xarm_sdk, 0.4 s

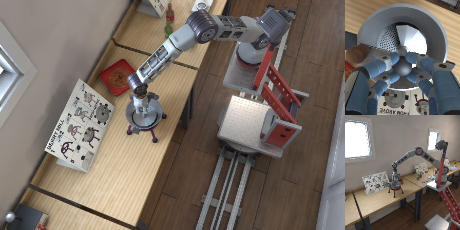R 593 505 217, 0 1 -100, -33 94 0, 9, tips 19 -12 146, 18 12 146, -18 13 147, -18 -13 146. Base. Camera 156 1130 1703, 17 -39 -91, -94 -35 -2
arm.set_servo_cartesian([592.9, 504.8, 217.4, 179.7, 0.3, -160.5])
arm.set_gripper_position(57)
arm.move_thumb(18.9, -12.2, 145.6)
arm.move_index(18.4, 12.3, 146.3)
arm.move_middle(-18.4, 13.4, 146.7)
arm.move_ring(-18.4, -12.7, 146.5)
base.move(0.0, 0.0, 0.0)

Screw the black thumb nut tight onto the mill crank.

arm.set_servo_cartesian([592.9, 504.7, 217.4, 179.3, 0.0, -210.6])
arm.set_gripper_position(0)
arm.move_thumb(18.7, -6.0, 142.9)
arm.move_index(18.4, -0.4, 141.4)
arm.move_middle(-18.4, -1.2, 140.9)
arm.move_ring(-18.4, 2.0, 140.7)
base.move(0.0, -0.3, 0.0)
